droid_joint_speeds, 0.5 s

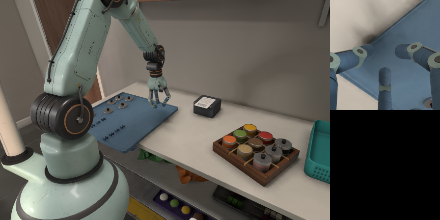R joints 3 28 108 -1 38 -104, 471 -27 131, 1 -1 -100, -19 98 -1, 31, tips 0 -24 147, 20 11 146, -21 12 146. Torso joints 307. Base. Camera -316 -475 605, 77 41 -49, 44 -90 -6

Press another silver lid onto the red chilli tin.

[-0.44, 0.17, -0.34, -0.05, 0.17, 0.47, 0.78, 0.000, 0.000, 0.000, 0.000, 0.000, 0.000, 0.000, 0.000, 0.000, 0.000, 0.000, 0.000, 0.000]
